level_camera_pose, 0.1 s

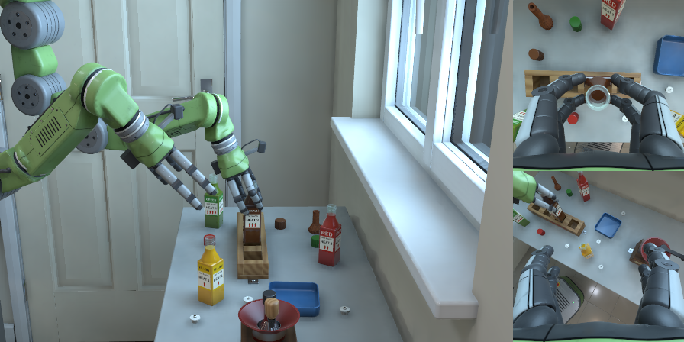R -132 417 1147, 53 78 32, 51 1 -86, 126, tips 18 -74 147, 18 74 147, -18 74 147, -18 -74 147. L -8 575 1445, 39 92 1, 3 0 -100, 35, tips 18 24 146, 18 -26 146, -18 -26 146, -18 25 145. Base. Camera 719, 0 32 95, 100 -1 0
R467604537553578532551501414126t500500500i500500500m500500500r500500500 L498644611539592501503500400035t500500500i500500500m500500500r500500500 B500500500

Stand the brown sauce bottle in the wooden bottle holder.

L498646611540592501502500400020t500468484i500549471m500548472r500454473
